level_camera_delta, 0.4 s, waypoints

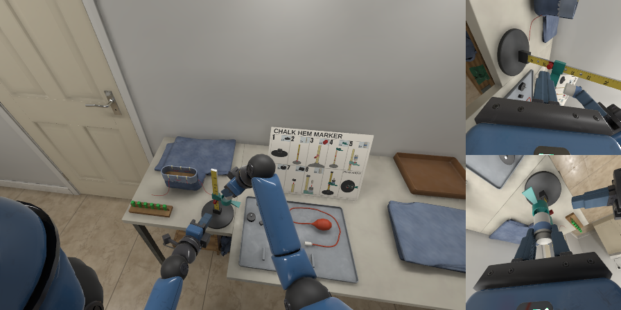R -12 650 453, -40 87 30, -62 -2 -78, 33. L -92 743 392, 31 34 89, 13 -94 32, 0. Base. Camera 1671, 0 72 69, 100 0 0

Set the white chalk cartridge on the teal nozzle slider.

R493517511501498501497 L500500500 B500500500
